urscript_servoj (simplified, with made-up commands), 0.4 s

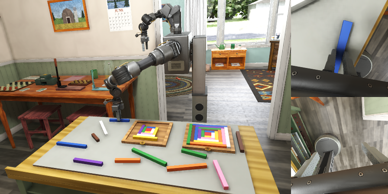R joints -24 139 38 123 -65 37 158, 414 -349 437, 0 0 -100, 0 -100 0, 110. L joints 71 51 -99 100 -69 -16 -39, 454 370 39, 0 0 -100, 7 -100 0, 18. Torso joints 781. Base. Camera -155 1640 711, 27 -90 -35, -96 -26 -8
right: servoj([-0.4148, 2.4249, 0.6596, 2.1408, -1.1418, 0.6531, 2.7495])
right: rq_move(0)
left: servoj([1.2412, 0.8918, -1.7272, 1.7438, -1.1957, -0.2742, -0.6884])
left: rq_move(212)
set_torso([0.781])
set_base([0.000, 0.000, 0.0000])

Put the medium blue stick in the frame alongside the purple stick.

right: servoj([-0.4123, 2.4245, 0.6594, 2.1406, -1.1432, 0.6552, 2.7481])
left: servoj([1.3018, 0.9050, -1.7556, 1.7903, -1.2178, -0.2485, -0.6526])
left: rq_move(236)
set_torso([0.780])
set_base([0.000, 0.000, 0.0002])
